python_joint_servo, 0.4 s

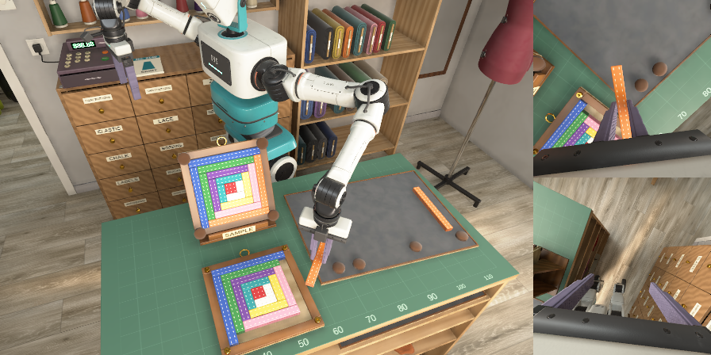R joints 125 30 -99 95 -59 96 -115, 424 -116 343, 0 0 -100, 0 -100 0, 128. L joints 63 114 -87 93 -79 68 10, 205 659 80, 0 0 -100, -54 84 0, 23. Torso joints 396. Base. Camera 673 1066 939, -42 -61 -68, -82 57 0
right.servo_j([2.186, 0.517, -1.729, 1.654, -1.030, 1.680, -2.016])
right.gripper.move(0.128)
left.servo_j([1.102, 1.985, -1.524, 1.617, -1.387, 1.182, 0.171])
left.gripper.move(0.023)
torso.move(0.396)
base.move(0.000, 0.000, 0.000)

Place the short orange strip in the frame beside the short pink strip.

right.servo_j([2.188, 0.517, -1.728, 1.650, -1.028, 1.682, -2.017])
left.servo_j([1.098, 1.882, -1.463, 1.548, -1.416, 1.235, 0.518])
left.gripper.move(0.000)
torso.move(0.394)
